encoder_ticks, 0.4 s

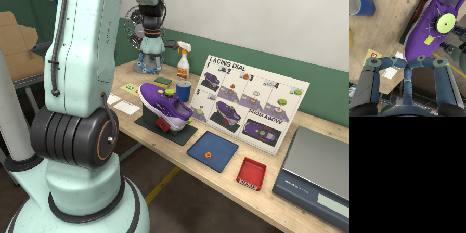R joints -26 18 101 -4 56 -157, 431 205 221, 0 -1 -100, -100 -8 0, 8, tips 0 -12 131, 10 5 132, -11 6 132. Torso joints 306. Base. Camera -149 -314 572, 67 45 -59, 60 -80 6
1752,2255,3195,2007,2686,266,8,0,-12,131,10,5,132,-11,6,132,306,0,0,2048

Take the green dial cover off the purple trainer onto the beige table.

1656,2373,3028,2004,2741,265,0,0,-3,124,-5,-1,121,4,-2,120,306,0,0,2048
